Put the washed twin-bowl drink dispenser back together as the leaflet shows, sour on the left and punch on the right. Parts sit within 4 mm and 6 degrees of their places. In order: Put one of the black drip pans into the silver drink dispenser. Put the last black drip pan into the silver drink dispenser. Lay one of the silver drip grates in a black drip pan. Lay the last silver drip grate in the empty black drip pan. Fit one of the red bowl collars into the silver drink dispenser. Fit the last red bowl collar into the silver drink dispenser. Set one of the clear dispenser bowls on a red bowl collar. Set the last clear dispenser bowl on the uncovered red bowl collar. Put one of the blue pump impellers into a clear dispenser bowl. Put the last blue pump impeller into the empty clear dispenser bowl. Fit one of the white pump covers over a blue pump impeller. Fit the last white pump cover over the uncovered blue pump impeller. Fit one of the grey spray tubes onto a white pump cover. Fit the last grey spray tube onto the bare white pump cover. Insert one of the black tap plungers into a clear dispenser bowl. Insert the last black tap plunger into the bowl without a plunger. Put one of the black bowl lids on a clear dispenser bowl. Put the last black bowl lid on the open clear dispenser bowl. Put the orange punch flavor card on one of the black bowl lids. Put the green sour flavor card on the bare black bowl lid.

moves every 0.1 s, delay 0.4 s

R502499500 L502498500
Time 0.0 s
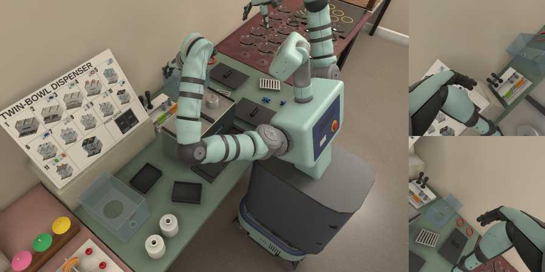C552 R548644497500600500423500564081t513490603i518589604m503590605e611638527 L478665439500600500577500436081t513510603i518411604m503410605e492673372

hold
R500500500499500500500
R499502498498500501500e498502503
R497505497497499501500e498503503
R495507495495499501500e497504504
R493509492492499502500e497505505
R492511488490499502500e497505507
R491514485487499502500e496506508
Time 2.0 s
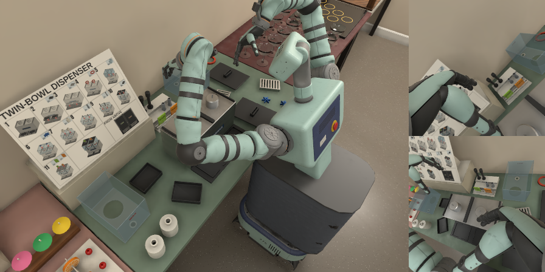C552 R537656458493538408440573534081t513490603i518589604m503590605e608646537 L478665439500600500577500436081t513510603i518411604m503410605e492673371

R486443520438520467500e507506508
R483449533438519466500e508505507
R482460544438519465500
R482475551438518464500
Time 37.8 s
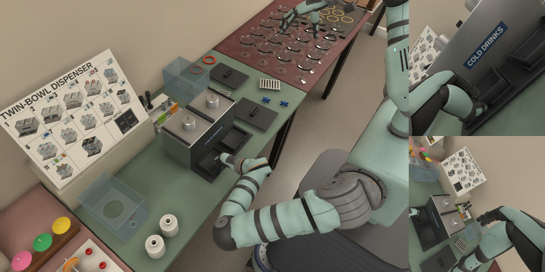C552 R571621443500600500403500526081t513490603i518589604m503590605e653606473 L517746405469593520577537447000t513468603i518457605m503456605e517696318

Rm500499500
Ri498500500m500487500
Ri497500500m500460488
Ri496500500m501454471
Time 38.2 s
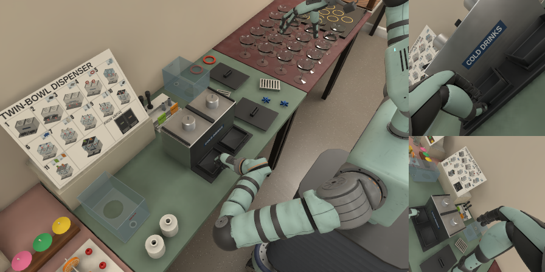C552 R571621443500600500403500526081t513490603i518589604m503590605e653606473 L517746405469593520577537447000t513468603i518457605m503456605e517696318

Ri497500500m502465461
Rm502485470
hold
Rm500499494
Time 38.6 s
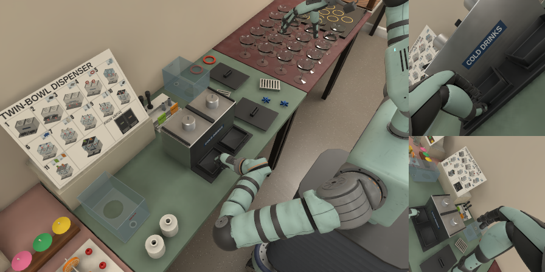C552 R571621443500600500403500526078t513490603i516589604m503572604e653606473 L517746405469593520577537447000t512469604i518458605m504456604e517696318

hold
R502503502500501500500t500502501i500498501 Lt501496499i500503499m500501500
R503511508500503500500t500507502i500493502m500500499 Lt501500500i500501500m500501500
R504520516500505500500t500502501i500498501m500499500 Lt500501500i500499500m500499500
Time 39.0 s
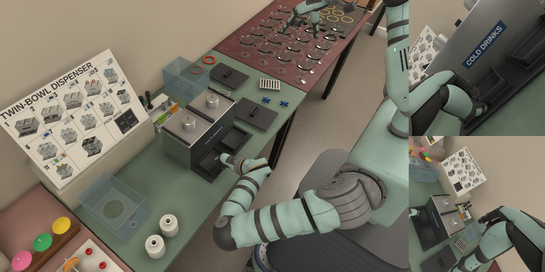C552 R571621443500600500403500526061t513489603i513589604m505537565e653606473 L517746405469593520577537447000t512469604i518458605m504456604e517696318

R505529523500508500500i500501500m500500501 Lt500502500i500499500m500498500
R506536527500511500500 L501499500t500502500i500498500m500497500
R506539530500513500500 Lt500503500i500497500m500497500
R506540530500514500500 L501495499t500505500i500492500m500494500e497495502
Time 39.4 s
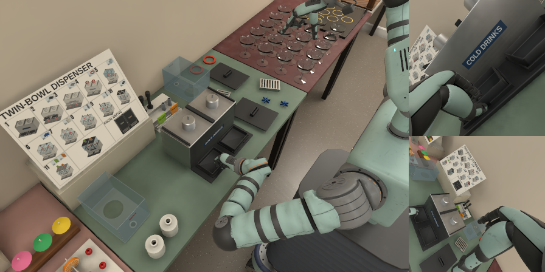C552 R571624445500600500404500528057t513492604i513586605m505537562e654607475 L517746405469593520577537447001t513469604i518457605m504455605e517696318

R506540530501514500500 L500488499i500492500m500494500
R506539530501515500500 L499481499499500499500t500501500
R506539529500516500500 L498478498
R506540529500517500500 L495477496498500498500
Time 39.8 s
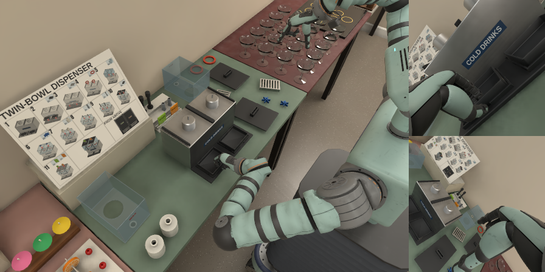C552 R573640457500600500409500542057t513492604i513586605m505537563e660614479 L517746406469593520577537447006t513472604i518455605m504452605e518696318

R506540530501518500500m500500499 L489477492497500496500t500500501
R506540530501518500500 L482478486497500494500e489469484
R506539530500517500500 L476481478496500493500e490462477
R506539529500517500500 L472484474494500492500
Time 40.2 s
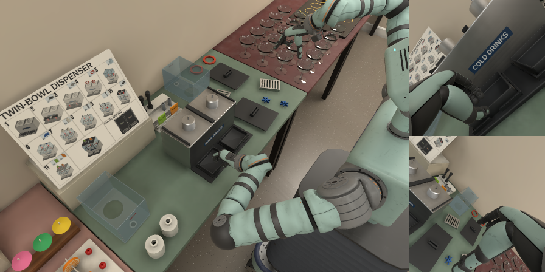C552 R575658471500600500422500562057t513492604i513586605m505537563e664621483 L517740405470593519577535447015t513475604i518447605m504447605e516692318

R505539529501518500500 L470486475494500491500
R505539530501518500500 L465487479494500491500
R506540530501518500500 L459487485494500491500
R506540531501518500500 L456488489494500492500
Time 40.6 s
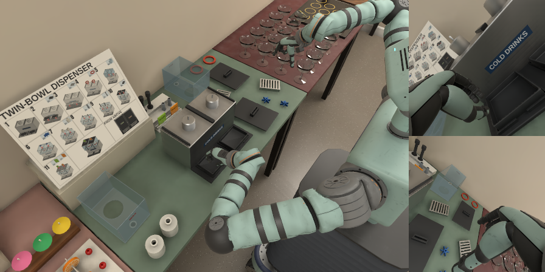C552 R578677485500600499441500581057t513492604i513586605m505537562e665628485 L509731399478597514579526445016t513475605i518447605m504447605e511680311

R505540531500517500500 L458489491495500493500
R505540530500516501500 L466490491497500495500
R506540530501515501500 L477492492
R506539530501515500500e481519502 L487494494499500500500
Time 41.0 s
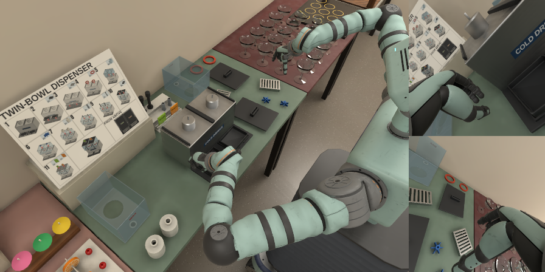C552 R580695498500600500466500594057t513492604i513586605m505537562e661635488 L494726390492600505582510443015t513475605i518447605m504447605e511666301

R505539530501514500500
R505538529501512501500
R505537528500511501500
R504530523500509500500
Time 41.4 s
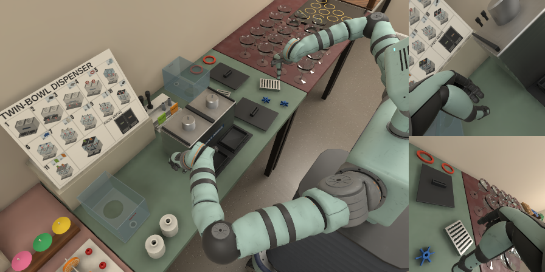C552 R582714512500600500490500599057t513492604i513586605m505537562e656644490 L478722386500600500582500443015t513475605i518447605m504447605e511660300

R503521516501506500500
R502511509
R500502503500501501500
hold
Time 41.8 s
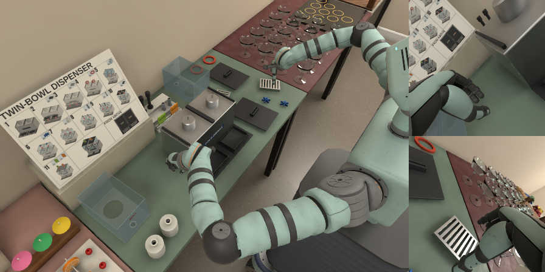C552 R585732526500600500510500600057t513492604i513586605m505537562e649653490 L477722385500600500582500443015t513475605i518447605m504447605e511660300

hold
hold
hold
R501505500
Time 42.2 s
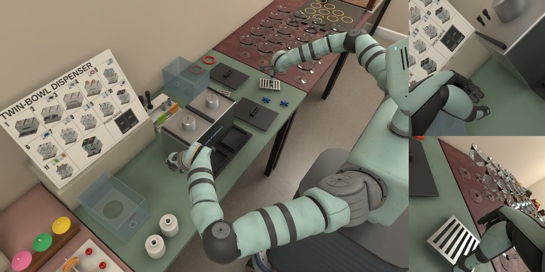C552 R585738531500600500515500599057t513492604i513586605m505537562e646658490 L477722385500600500582500443015t513475605i518447605m504447605e511660300

R501511499501500500500
R501515499
R500517499
R501515500
R501510499
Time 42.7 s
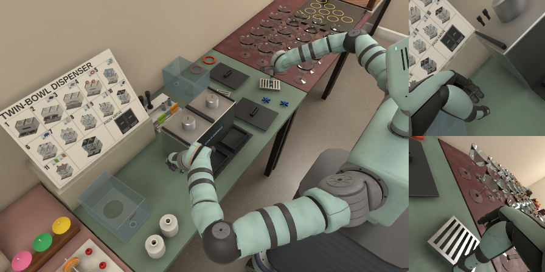C552 R585739531500600500515500599057t513492604i513586605m505537562e645659490 L477722385500600500582500443015t513475605i518447605m504447605e511660300

R501504499
R501500499
hold
hold
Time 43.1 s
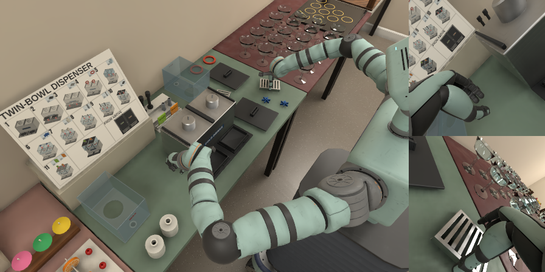C552 R585747531500600500516500599057t513492604i513586605m505537562e643664489 L477722385500600500582500443015t513475605i518447605m504447605e511660300

hold
Rt500505500i500497500
Rt500507500i500492500
Rt500506500i500496500
Rt500506500
Rt500504501
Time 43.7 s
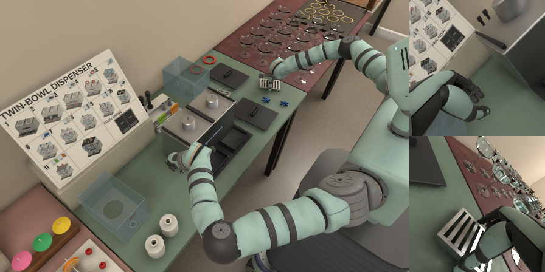C552 R585748531500600501516499599057t513492604i513586605m505537562e643665489 L477722385500600500582500443015t513475605i518447605m504447605e511660300

Rt500508501i500494502m500500499
Rt500511501i500487502m500500497
hold
Rt500511500i500487501m500500497
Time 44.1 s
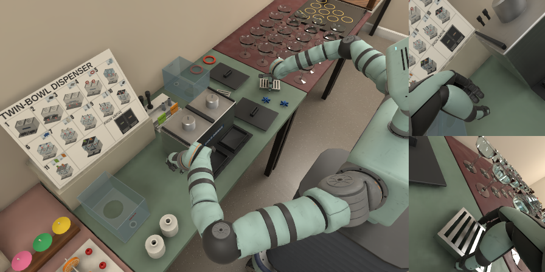C552 R585748531500600501516499599047t513499604i513581605m505537562e643665489 L477722385500600500582500443015t513475605i518447605m504447605e511660300

Rt500512500m500500497
Ri500489501
Rm500500497
hold
hold
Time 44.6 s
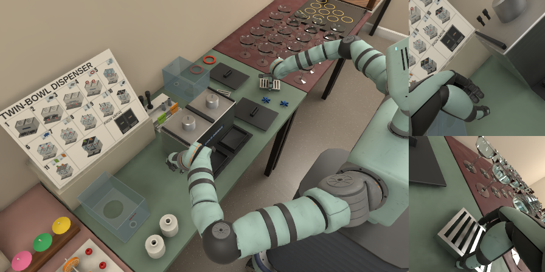C552 R585748531500600501516499599045t513500604i513579606m505537559e643665489 L477722385500600500582500443015t513475605i518447605m504447605e511660300

Rt501513501m500500498
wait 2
Rm500501499
R501497500
R501491499
R500483498
R498479492500499500500
R494478483500498500500e499485502
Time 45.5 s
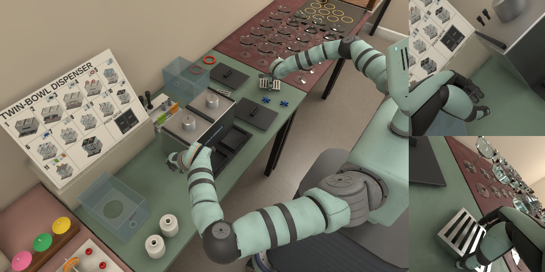C552 R585748531500600501516499599045t513500605i513579606m505537553e643665489 L477722385500600500582500443015t513475605i518447605m504447605e511660300

R489478472500495500500e496484501
R484480461500491499500
R482481455499489499500
R481484452499487500500 L501499499
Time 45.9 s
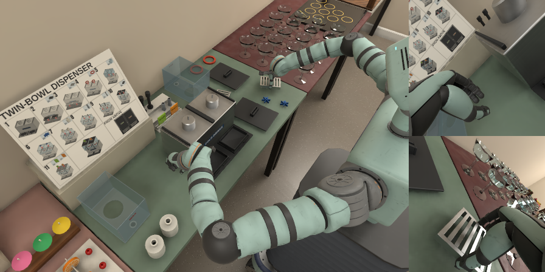C552 R584743529500600501515499599046t513500605i513579606m505538553e645661489 L477722385500600500582500443015t513475605i518447605m504447605e511660300

R481485452499486500500
R481486451499485500500
R480487451499484500500
R480488452500483500500e481494495
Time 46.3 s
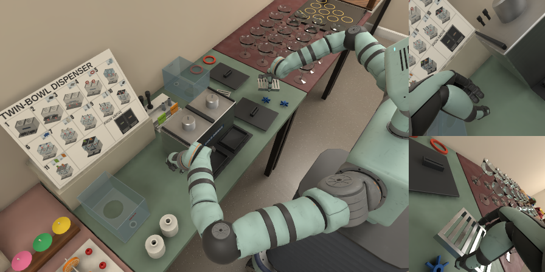C552 R578734514500600501503499600046t513500605i513579606m505538553e643655489 L477722385500600500582500443015t513475605i518447605m504447605e511660300

R480488451500483500500
R480488452499483500500
R479488453499483500500
R478488454499483500500
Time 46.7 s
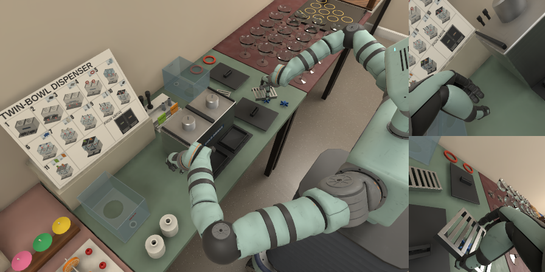C552 R569729492500600500480500598046t513500605i513579606m505538553e639652488 L477722385500600500582500443015t513475605i518447605m504447605e511660300

R476489454499483500500
R473492456500484500500
R472499459500485500500t500512500i501489501
R473506463499487501500e472509482
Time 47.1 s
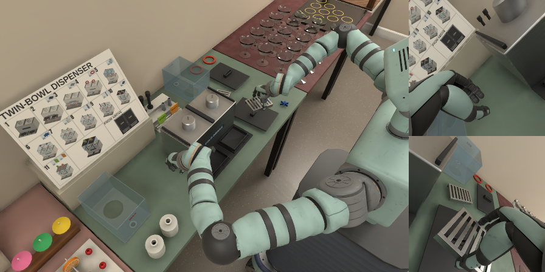C552 R559724471500600501455500589046t513500605i513579606m505538553e629650485 L477722385500600500582500443015t513475605i518447605m504447605e511660300

R477513471499489501500
R480518479500491501500
R483524488500492501500
R485527495499493501500
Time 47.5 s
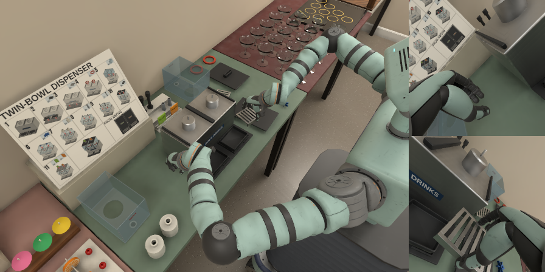C552 R547722452501600501434500575046t513500605i513579606m505538553e616651479 L477722385500600500582500443015t513475605i518447605m504447605e511660300

R489524499499495500500
R493519501
R497510501500499501500
hold
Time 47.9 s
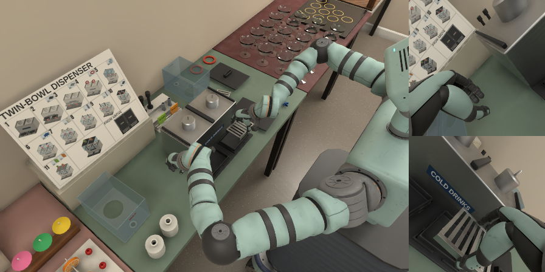C552 R537730441501600501424500565046t513500604i513579606m505538553e608658472 L477722385500600500582500443015t513475605i518447605m504447605e511660300

hold
hold
hold
R501498500501501501500
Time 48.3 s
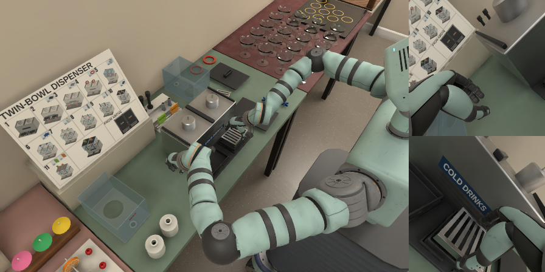C552 R533739441501600500421501561046t513500604i513579606m505538553e606665469 L477722385500600500582500443015t513475605i518447605m504447605e511660300

R501499501
R501500501501500501500
R501501500
R501502500
R501503501
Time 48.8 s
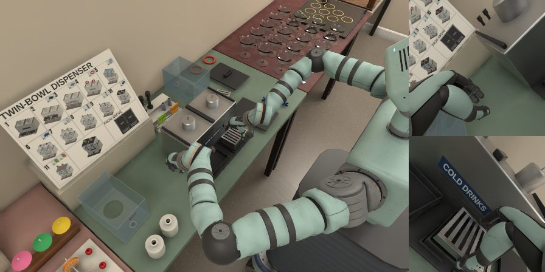C552 R533739441500600500421500561046t512500604i513579606m505538553e606665469 L477722385500600500582500443015t513475605i518447605m504447605e511660300

R502503500
R502503500
hold
hold
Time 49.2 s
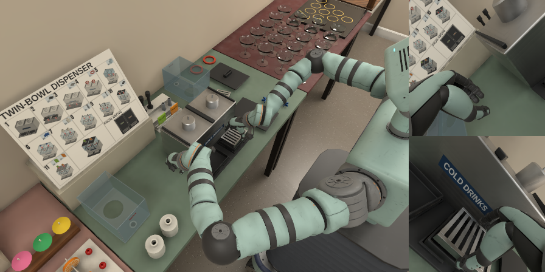C552 R533740441499600501421499561046t512500604i513579606m505538553e606666469 L477722385500600500582500443015t513475605i518447605m504447605e511660300

R501499500
hold
hold
Rt501506501i500494501
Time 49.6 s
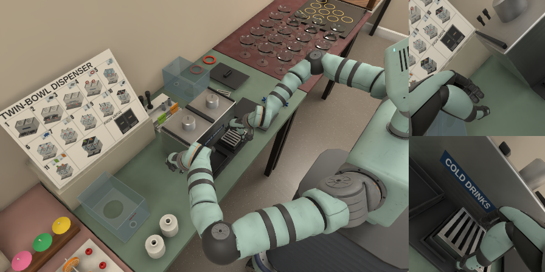C552 R533742441499600501421499561046t512500604i513579606m505538553e606668469 L477722385500600500582500443015t513475605i518447605m504447605e511660300

Rt501500500i500499500
Rt500499500i500501500
Rt500499500i500502500
Rt500498500i500502500
Rt500497500i500502500
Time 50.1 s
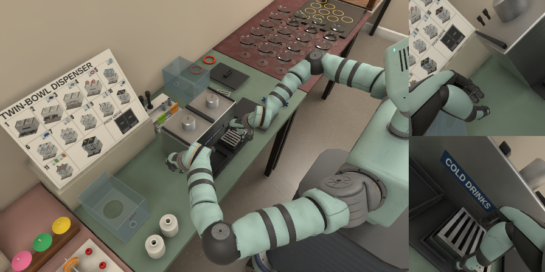C552 R533742441499600501421499561047t513499604i513579606m505538553e606668469 L477722385500600500582500443015t513475605i518447605m504447605e511660300

Rt500496500i500502500
Rt500496500m500499504
Ri500501499m500498506
Rt500499500m500499506
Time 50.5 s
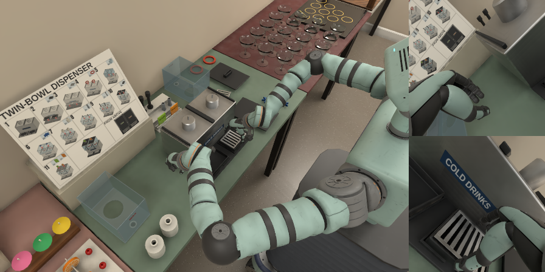C552 R533742441499600501421499561052t513496604i513583606m505538553e606668469 L477722385500600500582500443015t513475605i518447605m504447605e511660300

Ri500503499m500500505
hold
Rm500500502
Ri499503499
Rm500500501
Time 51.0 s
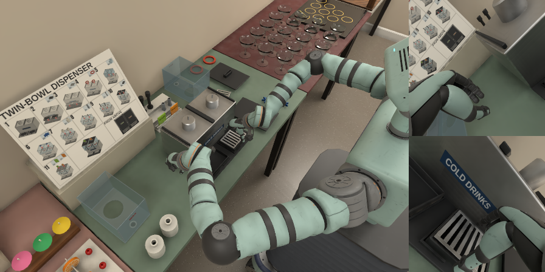C552 R533742441499600501421499561054t513493604i513581606m505536559e606668469 L477722385500600500582500443015t513475605i518447605m504447605e511660300

hold
R502494500
R502487500
R503483501
R506482501
R514481503e507485509
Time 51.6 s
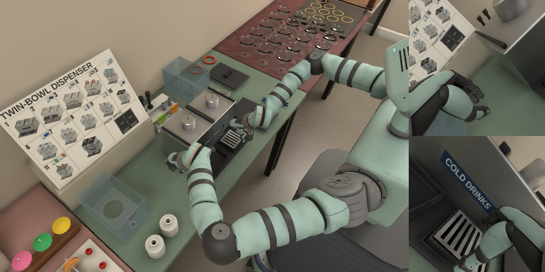C552 R533742441499600501421499561055t513493604i512583606m505536562e606668469 L477722385500600500582500443015t513475605i518447605m504447605e511660300

R524481507e514483514
R534483510e522484519
R542484513
R546486514499501499500
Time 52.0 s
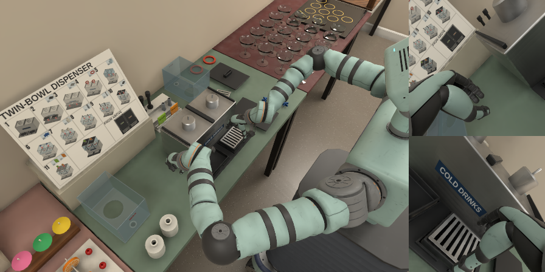C552 R534735441499600501421499561055t513493604i512584606m505536562e607664471 L477722385500600500582500443015t513475605i518447605m504447605e511660300

R548486515
R546488514
R543489512
R536491510
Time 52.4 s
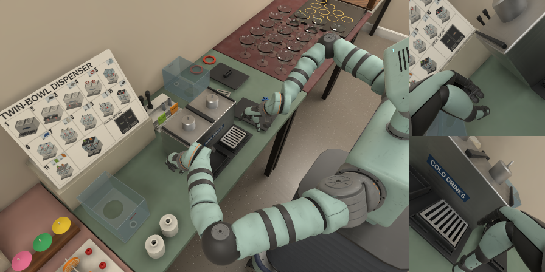C552 R550728446499600501421498561055t513493604i512584606m505536562e617657479 L477722385500600500582500443015t513475605i518447605m504447605e511660300

R526493508
R515495505
hold
R502499500
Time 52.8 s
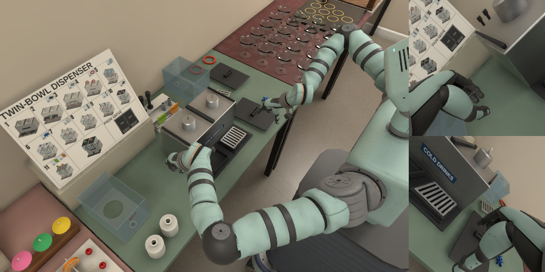C552 R569723452499600500421499562055t513493604i512584606m505536562e634651487 L477722385500600500582500443015t513475605i518447605m504447605e511660300

hold
hold
B500499502
B499495509
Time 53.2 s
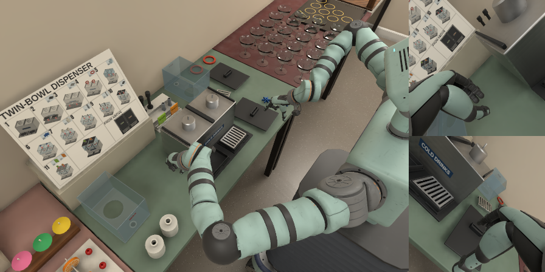C552 R574722454499600500421499562055t513493604i512584606m505536562e641650489 L477722385500600500582500443015t513475605i518447605m504447605e511660300

B499489519
B499482529
B498477538
B498472546
B498467554
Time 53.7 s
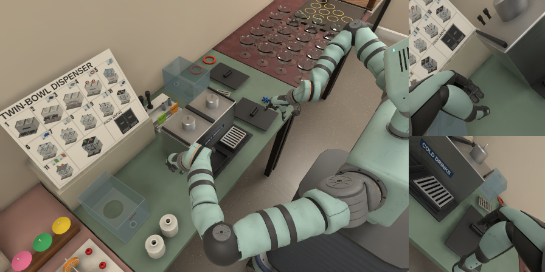C552 R573722453500600501421500561055t513493604i512584606m505536562e640650490 L477722384500600500583500444015t513475605i518447605m504447605e512660300

B498463561
B498460567
B499457571
B499455575
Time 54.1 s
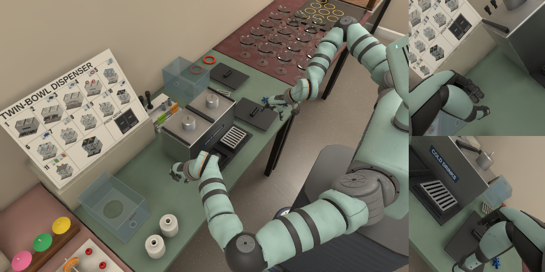C552 R570722454500600500414499552055t513493604i512584606m505536562e633650497 L482722374500600500589500454015t513475605i518447605m504447605e526660294

B498454578
B498453578
B499452578
B499454577
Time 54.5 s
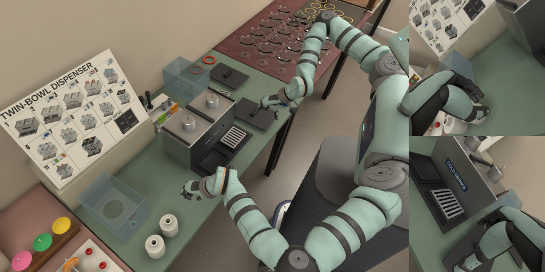C552 R564722452500600500406499533055t513493604i512584606m505536562e616650508 L494722356500600500596500473015t513475605i518447605m504447605e553660287

B498456574
B498458570
B498461565
B499465559
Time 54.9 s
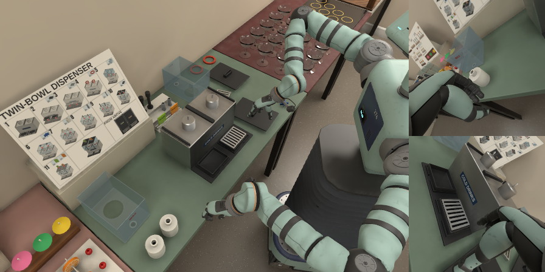C552 R557722450499600500400499510055t513493604i512584606m505536562e594650516 L512722339500600500600500497015t513475605i518447605m504447605e586660286

B499469551
B498474543
B498479535
B499484526
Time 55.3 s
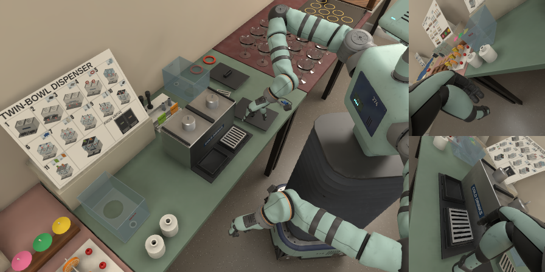C552 R551722446499600500401499488055t513493604i512584606m505536562e573650518 L531722329500600499598500518015t513475605i518447605m504447605e615660293

B499490516
hold
hold
hold
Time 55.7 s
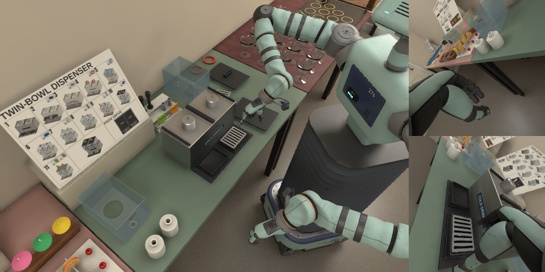C552 R547722443500600500403500474055t513493604i512584606m505536562e560650517 L544722324500600499595500532015t513475605i518447605m504447605e633660300

hold
hold
hold
R499489502500501500500t500499500i500503499
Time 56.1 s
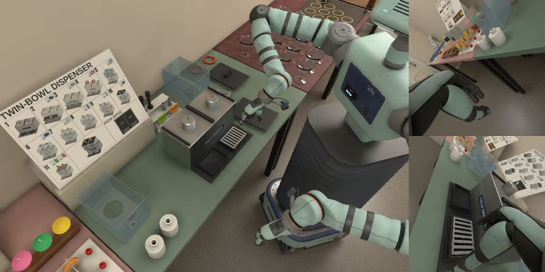C552 R547722442499600500404499471055t513493604i512584606m505536562e557650517 L547722323500600499594500534015t513475605i518447605m504447605e636660302

R496478504500503500500
R493474509500504500500
R491473516500505500500
R487473527500506500500
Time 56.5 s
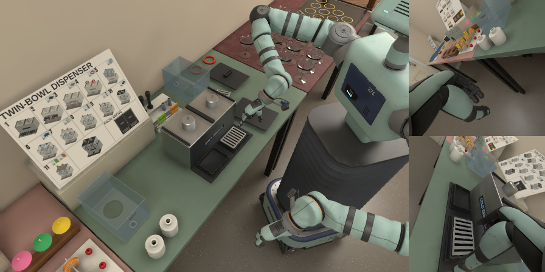C552 R547722442499600500404499471055t513493604i512584606m505536562e557650517 L547722323500600500594500534015t513475605i518447605m504447605e636660302

R484476537500508500500
R483482544500510500500
R483487547500510500500
R483494548500511500500
